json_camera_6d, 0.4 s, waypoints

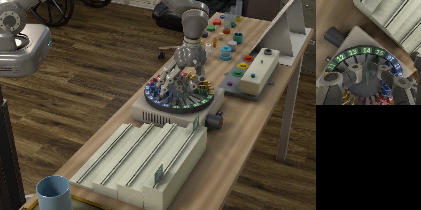R 103 -63 1833, -8 85 52, -98 2 -19, 0, tips 0 -12 175, 30 95 176, 0 9 178, -30 99 175. Base. Camera 1104, 0 -84 -54
{"arm": {"position": [0.103, -0.063, 1.833], "rotation": [0.176, 0.530, -0.830, -0.981, 0.025, -0.193], "gripper": 0.000, "thumb": [0.000, -0.012, 0.175], "index": [0.030, 0.095, 0.176], "middle": [0.000, 0.009, 0.178], "ring": [-0.030, 0.099, 0.175]}, "base": [0.000, 0.000, 0.000]}

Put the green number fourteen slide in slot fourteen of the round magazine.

{"arm": {"position": [0.104, -0.054, 1.838], "rotation": [0.175, 0.531, -0.829, -0.982, 0.033, -0.186], "gripper": 0.000, "thumb": [0.000, -0.002, 0.171], "index": [0.030, 0.095, 0.176], "middle": [0.000, -0.008, 0.170], "ring": [-0.030, 0.099, 0.175]}, "base": [0.000, 0.000, 0.000]}
